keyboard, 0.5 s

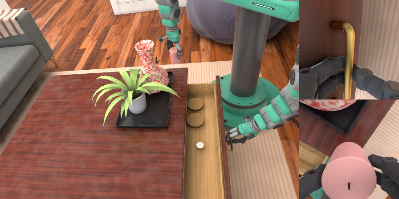R 1 739 1055, 0 100 0, -45 -1 89, 52, tips 0 -36 145, 12 33 146, -12 33 146. L 207 981 610, -63 77 9, 76 64 -11, 0, tips 0 6 144, 12 -5 146, -12 -5 146. Camera 1035, -14 71 69, 98 19 0

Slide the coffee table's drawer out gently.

R> d11 f27 s93 q9 x15 L> d47 s6 l2
